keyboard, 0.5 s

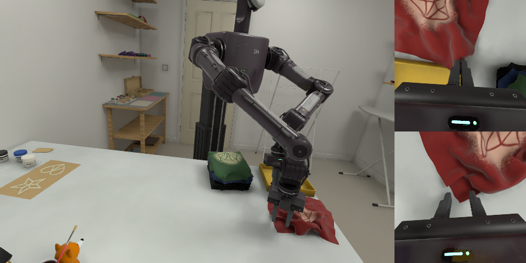R 334 515 564, 3 100 0, 89 -3 -45, 34. L 378 481 753, 0 97 -23, -100 1 5, 2. Base. Camera 548, 2 34 94, 100 -7 0

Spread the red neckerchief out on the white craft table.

R> f3 q15 j1 L> z2
